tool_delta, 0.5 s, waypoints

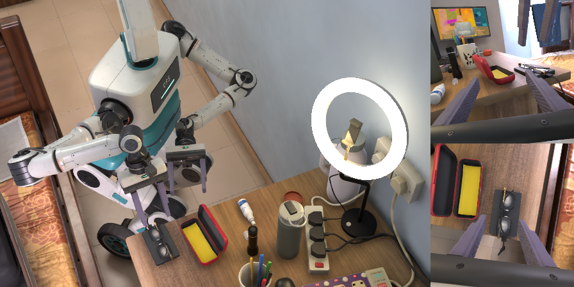R -234 1349 913, 15 94 -32, -90 0 -43, 60. L -149 1408 1049, 8 0 -100, -100 0 -8, 88. Camera 2207, -3 75 66, 100 5 0

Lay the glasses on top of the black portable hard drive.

R488501458500499500500 L503500487500500500500
